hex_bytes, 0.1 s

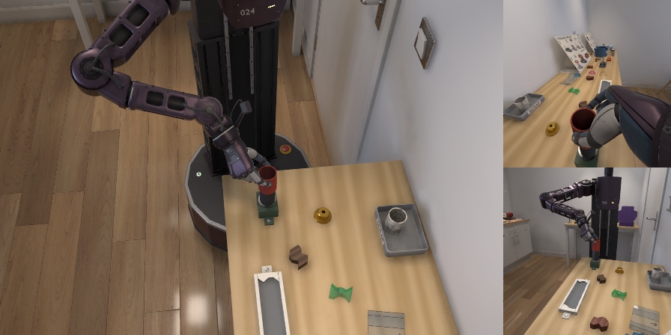R 24 996 690, 70 71 1, 2 0 -100, 25, tips 13 13 104, 13 65 105, 5 38 54, -9 36 48, -18 34 44. Base. Camera 1146, -1 81 58, 100 1 0

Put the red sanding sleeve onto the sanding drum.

7D67FE823800800800DFB800800800800800800800800800800800800800800800800800800
